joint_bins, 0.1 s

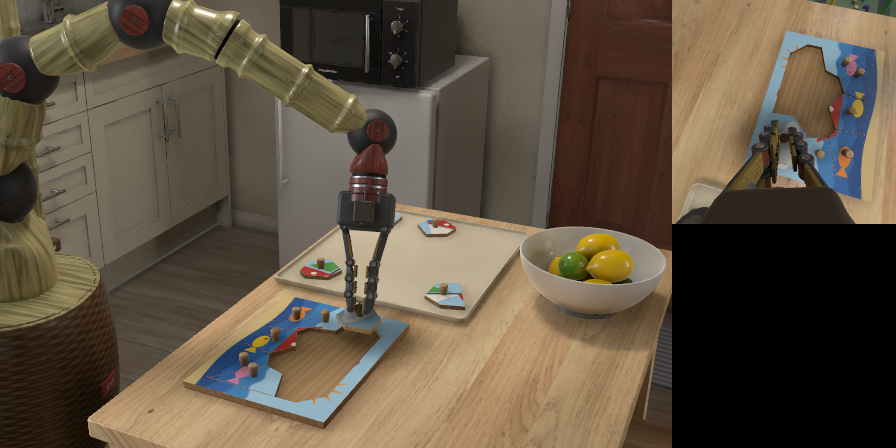R joints -8 19 36 67 -28 63 109, 682 -26 72, 1 -42 -91, -100 -4 1, 13. Torso joints 31. Base. Camera 903 -1303 743, -19 91 -38, 98 20 0

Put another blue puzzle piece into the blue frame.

128 129 129 128 128 127 129 1 128 128 128 128
